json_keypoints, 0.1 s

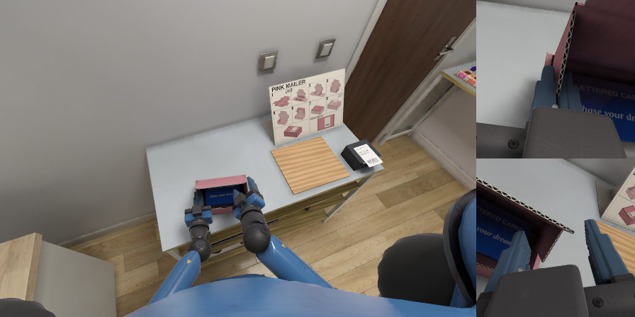R 436 -78 207, 90 1 -44, 30 -74 60, 60. L 478 97 101, 97 2 -23, 2 -100 2, 6. Base. Head -8 56. Camera 101 -10 887, 56 -8 -83, -14 -99 0
{"right": {"points": [328.3, -78.6, 259.3, 424.2, -48.4, 182.5, 448.1, -107.6, 230.8]}, "left": {"points": [361.2, 94.5, 128.2, 478.3, 83.8, 100.7, 477.7, 109.8, 100.3]}, "base": [0.0, 0.0, 0.000], "head": [-0.141, 0.970]}

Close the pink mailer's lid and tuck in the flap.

{"right": {"points": [341.4, -72.6, 298.4, 427.2, -51.0, 208.1, 462.0, -93.1, 266.5]}, "left": {"points": [361.4, 96.6, 127.9, 478.3, 87.9, 100.5, 478.0, 107.9, 100.1]}}
